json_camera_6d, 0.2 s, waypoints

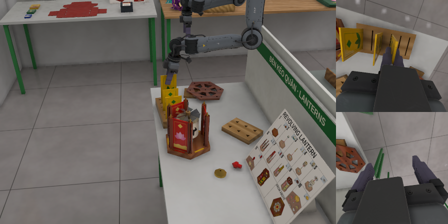R 120 -501 2297, 2 84 54, -10 -53 84, 94. L -2 -160 1898, -24 84 48, -19 -53 83, 8. Base. Camera 1080, -2 -84 -54
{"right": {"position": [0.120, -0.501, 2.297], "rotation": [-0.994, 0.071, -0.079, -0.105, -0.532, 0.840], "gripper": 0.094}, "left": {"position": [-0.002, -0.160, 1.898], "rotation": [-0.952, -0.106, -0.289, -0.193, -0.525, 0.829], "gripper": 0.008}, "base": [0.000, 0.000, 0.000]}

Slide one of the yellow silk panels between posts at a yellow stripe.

{"right": {"position": [0.120, -0.501, 2.297], "rotation": [-0.994, 0.071, -0.079, -0.105, -0.532, 0.840], "gripper": 0.094}, "left": {"position": [-0.002, -0.190, 1.879], "rotation": [-0.952, -0.105, -0.288, -0.193, -0.524, 0.829], "gripper": 0.006}, "base": [0.000, 0.000, 0.000]}
